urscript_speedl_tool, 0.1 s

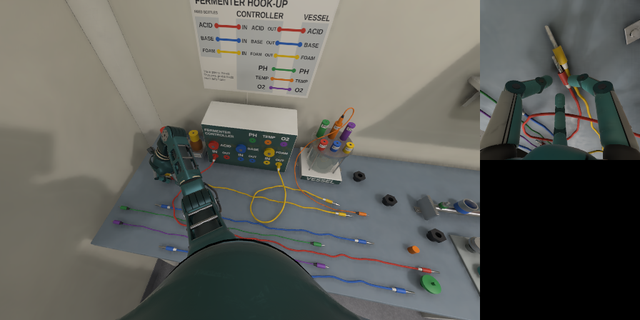R -288 669 418, 1 100 0, 94 -1 33, 31, tips 0 -23 153, 21 12 153, -20 12 153. Base. Camera 695, 0 79 61, 100 0 0

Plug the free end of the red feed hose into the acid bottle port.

speedl(in_tool([-0.036, -0.019, 0.010, 0.00, 0.00, 0.00]), a=5)
rq_move(201)
set_thumb([0.000, 0.000, 0.000])
set_index([0.000, 0.000, 0.000])
set_middle([0.000, 0.000, 0.000])
set_base([0.000, 0.000, 0.00])
